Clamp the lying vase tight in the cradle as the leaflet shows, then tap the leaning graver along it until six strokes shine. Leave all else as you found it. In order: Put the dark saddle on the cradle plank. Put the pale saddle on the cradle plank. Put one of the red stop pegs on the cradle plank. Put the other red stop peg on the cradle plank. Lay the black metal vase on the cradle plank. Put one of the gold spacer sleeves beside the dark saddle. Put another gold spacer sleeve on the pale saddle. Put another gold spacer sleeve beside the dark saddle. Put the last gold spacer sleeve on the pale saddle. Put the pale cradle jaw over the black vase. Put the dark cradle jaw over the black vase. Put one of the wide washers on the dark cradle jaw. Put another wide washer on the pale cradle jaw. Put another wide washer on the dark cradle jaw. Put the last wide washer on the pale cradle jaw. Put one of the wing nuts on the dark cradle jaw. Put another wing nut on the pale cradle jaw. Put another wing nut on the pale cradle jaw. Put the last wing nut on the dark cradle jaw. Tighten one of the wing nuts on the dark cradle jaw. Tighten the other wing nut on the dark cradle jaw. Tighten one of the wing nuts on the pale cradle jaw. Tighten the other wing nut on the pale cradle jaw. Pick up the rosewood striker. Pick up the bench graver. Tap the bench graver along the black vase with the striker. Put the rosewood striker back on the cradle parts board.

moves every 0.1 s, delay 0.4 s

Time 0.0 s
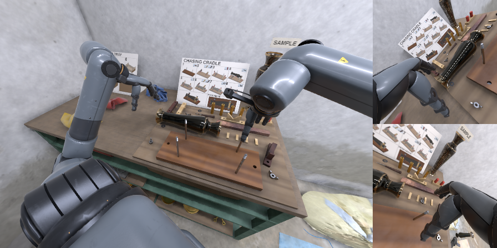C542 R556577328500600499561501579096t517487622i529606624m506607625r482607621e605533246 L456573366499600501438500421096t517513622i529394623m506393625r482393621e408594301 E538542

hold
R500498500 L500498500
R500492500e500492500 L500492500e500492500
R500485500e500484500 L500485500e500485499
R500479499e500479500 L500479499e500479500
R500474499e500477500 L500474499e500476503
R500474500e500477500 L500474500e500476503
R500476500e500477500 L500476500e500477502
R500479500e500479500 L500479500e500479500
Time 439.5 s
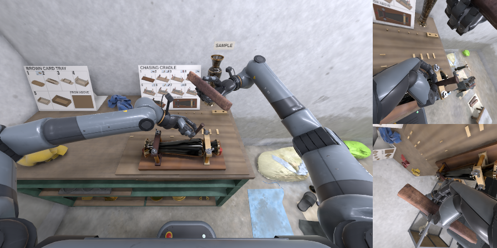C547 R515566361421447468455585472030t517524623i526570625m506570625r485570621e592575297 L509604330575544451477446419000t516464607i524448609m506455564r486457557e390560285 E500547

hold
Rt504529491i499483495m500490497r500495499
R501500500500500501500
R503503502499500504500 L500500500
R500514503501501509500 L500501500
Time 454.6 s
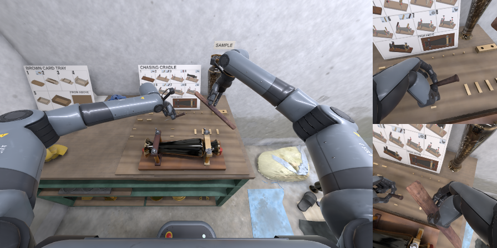C547 R531600378464577447508559580030t517525623i526572625m506570625r486560618e588561303 L481626378543587477519466408000t517465608i524448609m506455564r486457557e403559297 E500547

R513520508514487481500 L495523524507496518500
R513520507513488482500 L497521514505498510500
R511517505511490485500 L498517506
R507512503508493489500t504526491i498479494m500497499 L499512501
R504507502505495492500 L500507499
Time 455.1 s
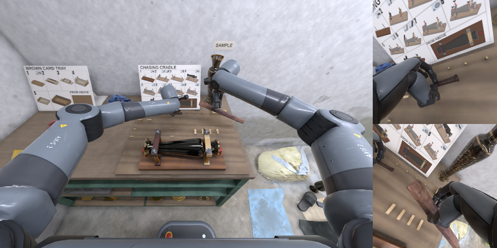C547 R540613384504595469502531595029t517525623i526572625m506569624r486561620e591562301 L474638399502600492538491408000t517465608i524448609m506455564r486457557e428563308 E500547

R503504502503497495500 L499503499
R502502501 Le500497501
L500500500
hold
hold
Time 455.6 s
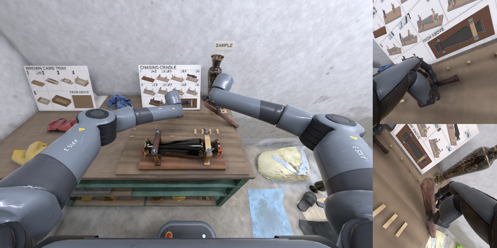C547 R545620387529595486493516598026t517526623i526572625m506565623r486561620e592564300 L474644402497600495539496408000t517465608i524448609m506455564r486457557e436568308 E500547

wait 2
L500499499500502498500
L500498499500504496500
L498498500501506493500
L499498500501507492500
L499499501501506493500
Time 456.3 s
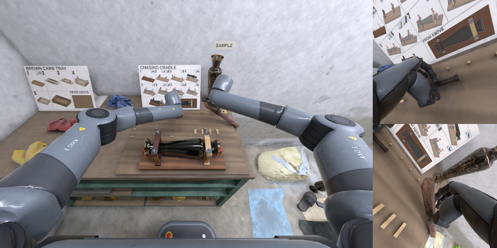C547 R546621387529595487492516598026t517526623i526572625m506565623r486561620e592565300 L474645402497600495538496408000t517465608i524448609m506455564r486457557e436568308 E500547

L500500501501504495500
L500503500
L500504499500501499500
L500503499
hold
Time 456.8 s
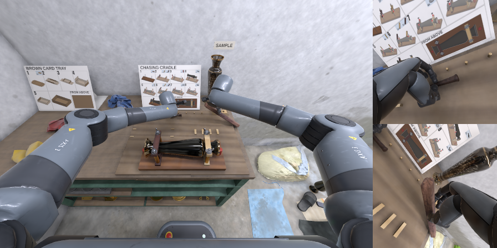C547 R546621387529595487492516598026t517526623i526572625m506565623r486561620e593565300 L474644402507600495528494404000t517465608i524448609m506455564r486457557e429567307 E500547

hold
hold
Ri498478493m500499500
hold
hold
hold
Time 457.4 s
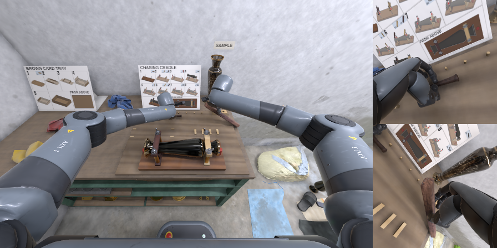C547 R546621387529595487492516598026t517526623i526572625m506565623r486561620e592565300 L474646402509599495526493404000t517465608i524448609m506455564r486457557e428568307 E500547

hold
L500501500
L500503500
L500504499
L500504499
L500503500
L500503500
L500503499
L500503499
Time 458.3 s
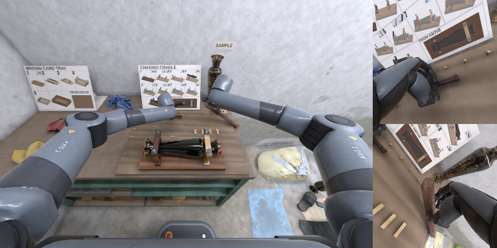C547 R546621387529595487492516598026t517526623i526572625m506565623r486561620e592565300 L474647402509599495526493404000t517465608i524448609m506455564r486457557e429569307 E500547

L500503500
hold
L500499499
hold
hold
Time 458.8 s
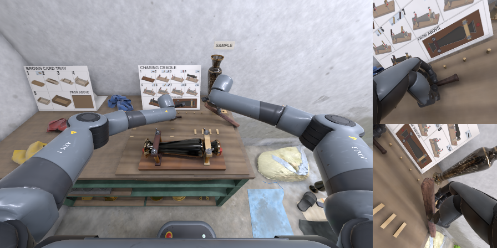C547 R546621387529595487492516598026t517526623i526572625m506565623r486561620e592565300 L474649402509599496526493404000t517465608i524448609m506455564r486457557e430570307 E500547

hold
hold
L500500500
Rm500508500r499510501
Rm500506499
Rt505525492m500506499r499510501
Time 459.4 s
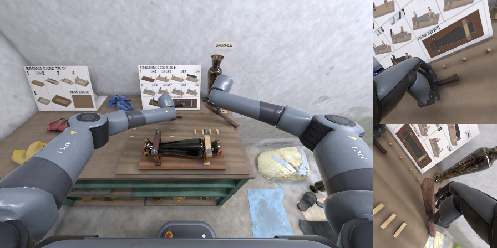C547 R546621387529595487492516598026t517526623i526572625m506565623r486561620e592565300 L474649402509599495526493404000t517465608i524448609m506455564r486457557e430570307 E500547

Rm500507500r499510501
Rm500505501r499509500
Rm500503501
hold
hold
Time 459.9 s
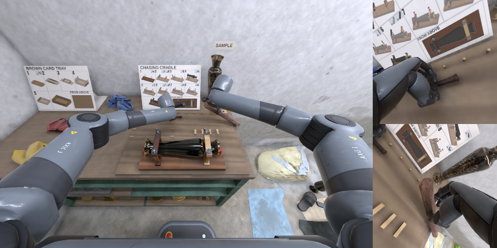C547 R546621387529595487492516598029t517527623i526572625m506571623r485571621e592565300 L474649402509599495526493404000t517465608i524448609m506455564r486457557e430570307 E500547

hold
hold
Lt503491497i499513489
Lt501498500i500503498
Lt500501500i500499500
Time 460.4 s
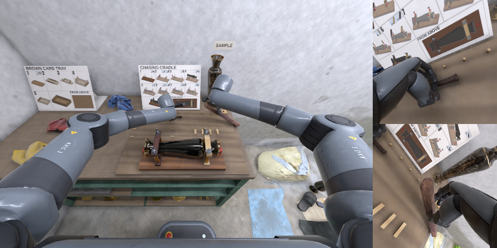C547 R546621387529595487492516598031t517527623i526572625m506576624r484580621e592565300 L474649402509599495526493404000t517465608i524448609m506455564r486457557e430570307 E500547

Lt500502500i500498500
Lt500502500i500498500
Lt500503500i500497500
Lt500507500i501491500m500501503r500501502
Lt500510500i501487500m500500506r500501505
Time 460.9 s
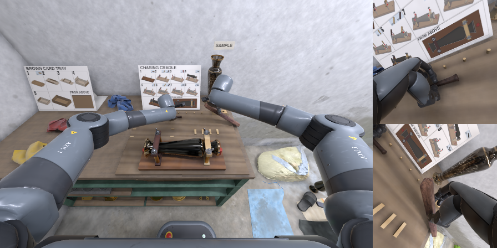C547 R546621387529595487492516598031t517527623i526572625m506576624r484580621e592565300 L474649402509599496526493404000t517466608i524448609m506455564r486457557e430570307 E500547

Lt500507500m500500506r500501505
Lt500502500m500500506r500501505
L499497500t500498500i500496500m500501505r500501505
L499489500m500501504r500501504
R497499500 L500480499t500499500i500499500r500501503
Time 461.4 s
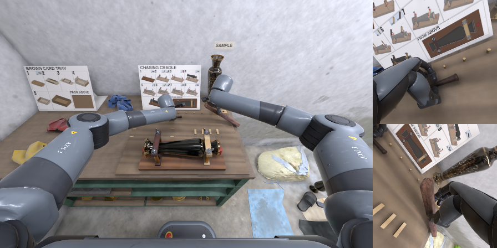C547 R546621387529595487492516598031t517527623i526572625m506576624r484580621e592565300 L474649402509599495526493404010t517473608i525439609m506456567r487458559e430570307 E500547

R490499500501501502500 L500472498i500501500
R482500501501503504500 L495467496501502500500
R476501502501504505500 L488468489502508500500
R472501503502504506500 L479473481503514499500e456479487
R470501503503504507500 L470476472504519498500
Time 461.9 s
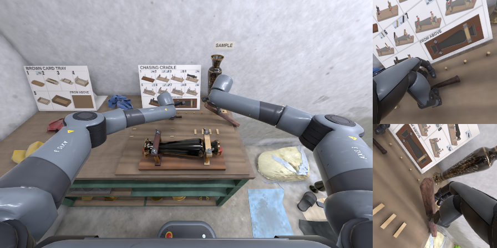C547 R545621387529595487492516598031t517527623i526572625m506576624r484580621e592565300 L474645402509599496526493404014t517474608i526431609m506457574r487459566e428568307 E500547

R471502502502504507500 L466479467504522498500m500500501
R474507501502504507500 L465481465504523498500
R479513501502504507500 L465482465504523498500
R486519501502504507500 L465482465504524498500e463473460
R490521500502503507500 L465483465504524498500e469471460
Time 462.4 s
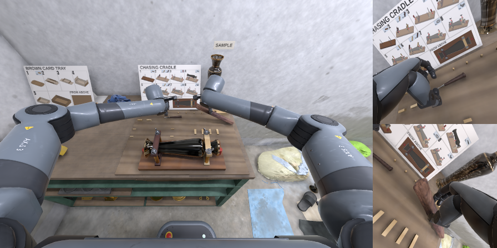C547 R533621389519597488498513599031t517527623i526572625m506576624r484580621e586567302 L466629394510600499509498400014t517475608i526433609m506457574r487460566e408558300 E500547

R493520500502502505500 L466483466504523498500e476471462
R494518499501502503500 L466484466504523498500e482473464
R495515500501501502500 L467482467504523498500e485479465
R496515500501500502500 L468483468504522498500e486492465
R498512500 L467483467504523498500
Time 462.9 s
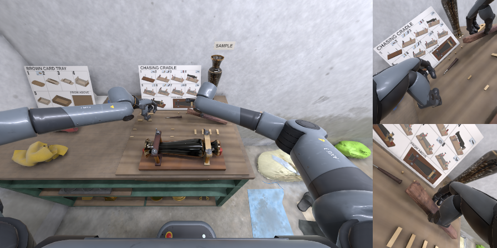C547 R522629389506599490503510599031t517527623i526572625m506576624r484580621e581574303 L447620375512599502466506406013t517474608i526433609m506457575r487460566e386546280 E500547

R498508499501501501500 L466482465504524498500
R499503500 L466480466504524497500
R500501500500500501500 L465480466504524497500
L465480467505524497500
L466481468505523497500
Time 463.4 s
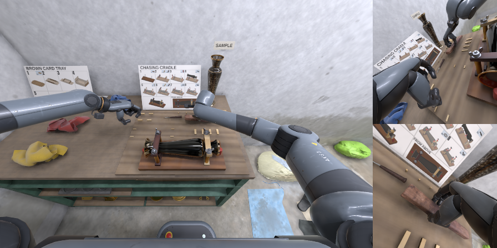C547 R519638389502600491505509600031t517527623i526572625m506576624r484580621e579578302 L429611358516599505433514427013t517474608i526433609m506457575r487460566e377537260 E500547

L470485473503520498500
L476488479502516498500
L483492485501511499500
L489495490501507499500
L493497493501505500500
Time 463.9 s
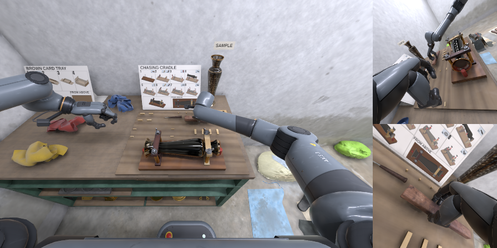C547 R519639389501600492506508599031t517527623i526572625m506576624r484580621e579578302 L411601340521598506410522462013t517474608i526433609m506457575r487460566e376532248 E500547

L494497495500504500500
hold
hold
hold
hold
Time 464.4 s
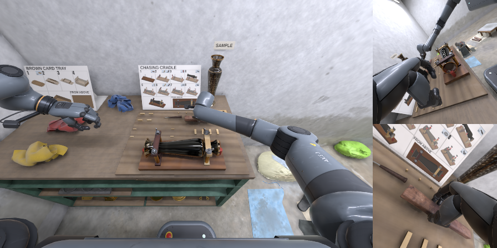C547 R519639389501600492506508599031t517527623i526572625m506576624r484580621e579578302 L403597332524597505405524481013t517474608i526433609m506457575r487460566e376531246 E500547

R500501499
R500504500
R500506500
R500506500
R500505500
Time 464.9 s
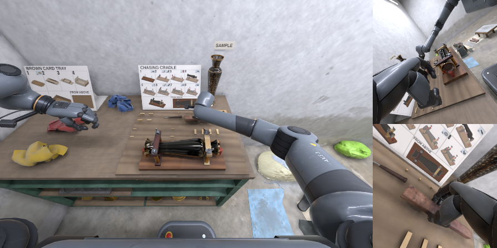C547 R519639389501600492506508599031t517527623i526572625m506576624r484580621e579578302 L402596331524597504405524483013t517474608i526433609m506457575r487460566e376531246 E500547

R500504500
R500504500
R500503500
R501503500
R501502500
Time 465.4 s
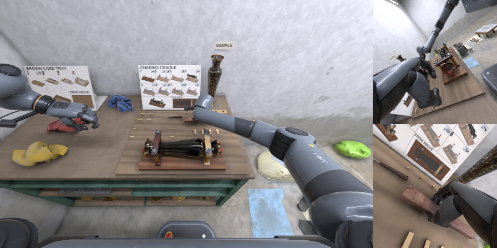C547 R519642389501600492506508599031t517527623i526572625m506576624r484580621e578579302 L402596331524597504405524483013t517474608i526433609m506457575r487460566e376531246 E500547

R500502499
R500504499
R500504500
R500500500
hold
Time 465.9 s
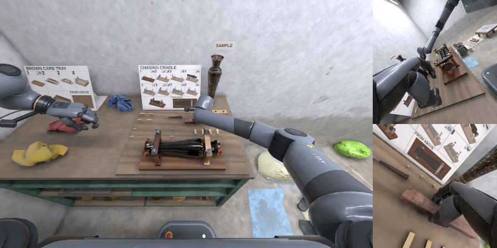C547 R519643389501600492506508600031t517527623i526572625m506576624r484580621e578580301 L402596331524597504405524483013t517474608i526433609m506457575r487460566e376531246 E500547

hold
hold
hold
hold
Rt504521494i498481495
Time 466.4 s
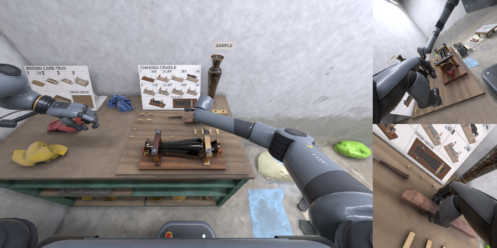C547 R519643389501600492506508600031t517527623i526572625m506576624r484580621e578580301 L402596331524597504405524483013t517474608i526433609m506457575r487460566e376531246 E500547

Rt502509498i499492498
Rt500499500i500501500
R500500500m500501500r500501500
Rt500499500i500502500m500503500r500503500
Rt500499500i500502500m500504500r500504500
Rt500496500i500504500m500505500r500505500
Rt500490500i500504500r500503500
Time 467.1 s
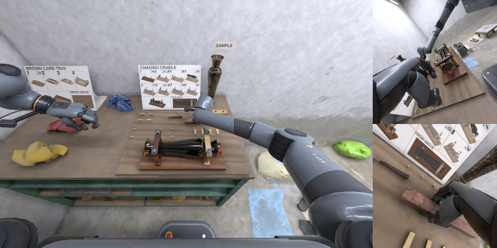C547 R519643389501600492506508600033t517525623i526573625m506576624r484580621e578580301 L402596331524597504405524483013t517474608i526433609m506457575r487460566e376531246 E500547

Rt500491500i500502500m500501501r500500501
Rt500495500m500498501r500498500
Rm500497500r500496500
Rm500497500r500496500
R500499500r500496500
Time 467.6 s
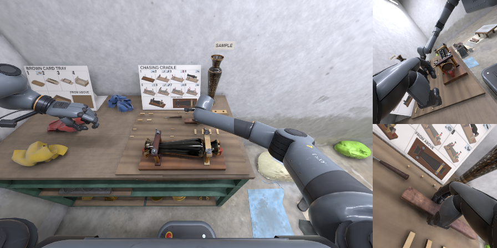C547 R519643389501600492506508599045t516518623i526578625m506582624r484585621e578580301 L402596331524597504405524483013t517474608i526433609m506457575r487460566e376531246 E500547

R500492500
R500482500
R503471498
R507462494500498500500
R517463485501490501500
